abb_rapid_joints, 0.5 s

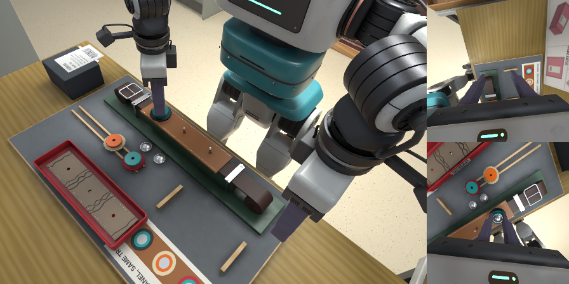R joints 121 24 -117 109 -66 70 116, 398 -82 105, 0 0 -100, -67 -74 0, 26. L joints 103 54 -81 93 99 -108 -51, 469 309 202, 0 0 -100, 100 -3 0, 74. Torso joints 351. Base. Camera 703 304 602, -50 -35 -79, -65 76 7
T_ROB_R: MoveAbsJ [121.2,24.0,-116.8,109.1,-65.8,70.2,115.9], vmax, fine, tool0;
T_ROB_R: g_MoveTo 26.0;
T_ROB_L: MoveAbsJ [103.0,54.1,-81.5,93.0,99.2,-108.3,-50.9], vmax, fine, tool0;
T_ROB_L: g_MoveTo 74.2;
Set_torso [350.8];
Set_base [0.0,0.0,0.0];

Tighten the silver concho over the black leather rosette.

T_ROB_R: MoveAbsJ [125.4,21.5,-121.7,108.7,-61.6,66.4,147.9], vmax, fine, tool0;
T_ROB_R: g_MoveTo 41.4;
Set_base [-0.1,0.0,0.0];
